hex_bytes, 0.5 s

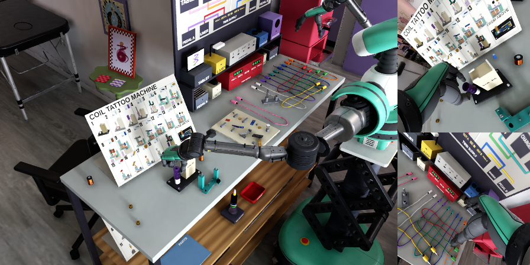R 535 752 1646, 0 100 -1, -85 0 52, 96, tips 15 -12 123, 21 106 124, 4 106 125, -13 107 122, -28 104 102. L -85 961 930, -4 100 2, 75 4 -66, 17, tips 15 -24 125, 16 -70 126, 6 -43 72, -10 -40 65, -21 -38 57. Base. Camera 1950, 0 65 76, 100 0 0

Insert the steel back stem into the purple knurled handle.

8008008008008008000008008008008008008008008008008008008008008008008007FE714800800800D0D8008008008008008008008008008008008007F87F2810800800800
